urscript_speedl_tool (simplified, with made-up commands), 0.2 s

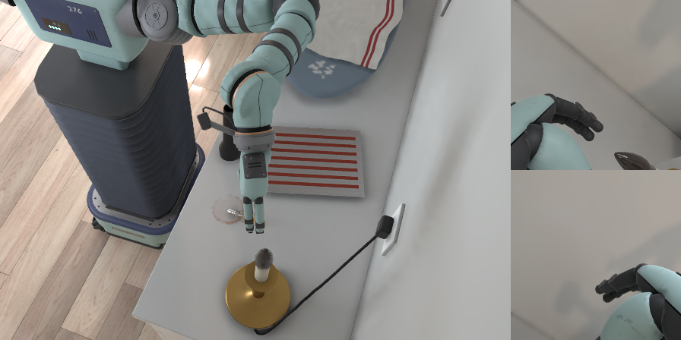R -591 684 589, 83 3 -55, -55 19 -82, 81, tips 13 -10 103, 18 89 104, 3 90 105. L 23 745 324, 5 98 -19, -11 19 98, 56, tips 13 -5 105, 20 -73 106, 5 -74 105. Camera 1145, 3 88 47, 100 -4 0

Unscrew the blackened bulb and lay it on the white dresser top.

right: speedl(in_tool([0.000, 0.000, 0.000, 0.00, 0.00, 0.00]), a=5)
right: rq_move(0)
right: set_thumb([0.000, 0.000, 0.000])
right: set_index([0.000, 0.000, 0.000])
right: set_middle([0.000, 0.000, 0.000])
left: speedl(in_tool([-0.019, -0.048, 0.024, -0.16, 0.10, 0.61]), a=5)
left: rq_move(109)
left: set_thumb([0.000, -0.012, 0.001])
left: set_index([0.000, 0.012, 0.000])
left: set_middle([0.000, 0.009, 0.000])
